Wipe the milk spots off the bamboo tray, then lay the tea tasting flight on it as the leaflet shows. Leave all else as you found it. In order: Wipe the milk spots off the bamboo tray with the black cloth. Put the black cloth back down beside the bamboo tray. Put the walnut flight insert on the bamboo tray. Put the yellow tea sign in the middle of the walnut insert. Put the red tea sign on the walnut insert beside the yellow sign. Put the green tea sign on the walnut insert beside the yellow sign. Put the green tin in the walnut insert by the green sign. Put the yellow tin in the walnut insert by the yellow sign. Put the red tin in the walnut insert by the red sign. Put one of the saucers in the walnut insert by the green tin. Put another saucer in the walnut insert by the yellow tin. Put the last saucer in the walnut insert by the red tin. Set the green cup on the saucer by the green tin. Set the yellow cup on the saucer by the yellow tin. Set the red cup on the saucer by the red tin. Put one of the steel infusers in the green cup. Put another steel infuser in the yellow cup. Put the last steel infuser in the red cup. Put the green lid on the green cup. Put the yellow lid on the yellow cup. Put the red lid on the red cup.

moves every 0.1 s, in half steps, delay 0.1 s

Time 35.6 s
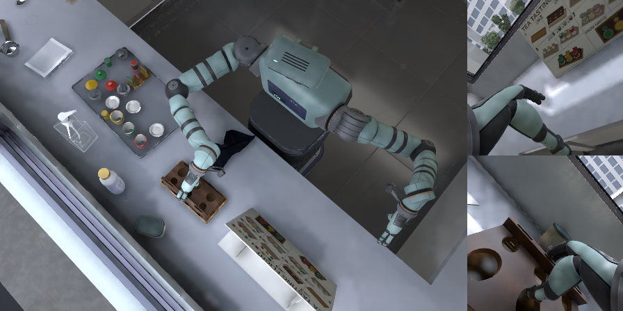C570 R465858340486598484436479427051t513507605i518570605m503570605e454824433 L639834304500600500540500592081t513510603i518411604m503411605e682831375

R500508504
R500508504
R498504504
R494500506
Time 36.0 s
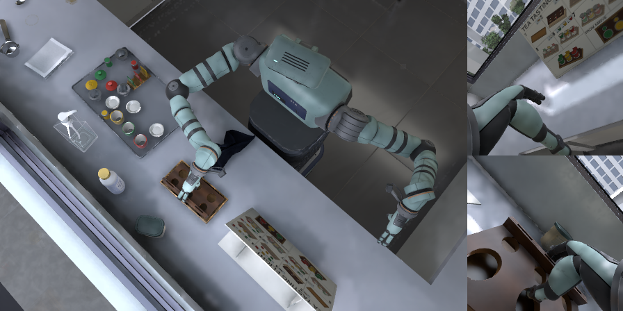C570 R466860340486597482436477427051t513507605i518570605m503570605e454826434 L639834304500600500540500592081t513510603i518411604m503411605e682831375

R495500508501500502500
R499502505503500505500
R502504503503500505500
R506500506502500503500
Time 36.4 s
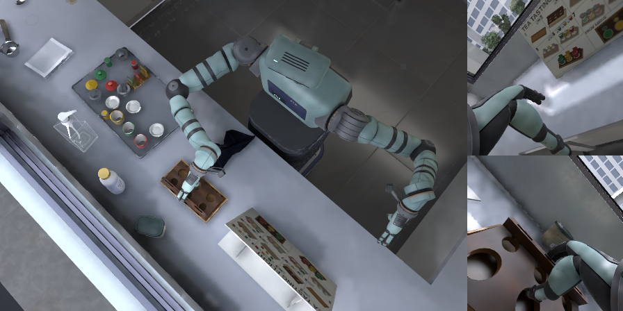C570 R465861341484597483436477427051t513507605i518570605m503570605e454827434 L639834304500600500540500592081t513510603i518411604m503411605e682831375

R507498508503500501500
R503500505506500494500
R498504501511500491500
R499504498509500492500
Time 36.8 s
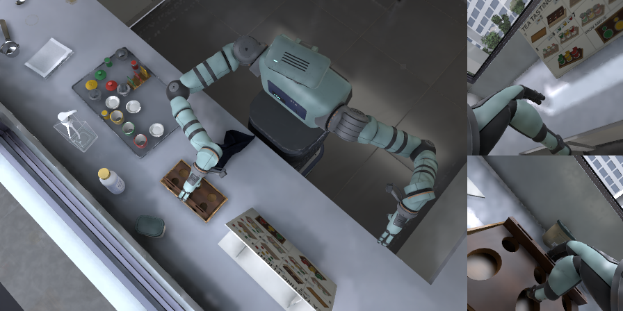C570 R466862342484598486436479426051t513507605i518570605m503570605e455827433 L639834304500600500540500592081t513510603i518411604m503411605e682831375

R499504498
hold
R499500503
hold
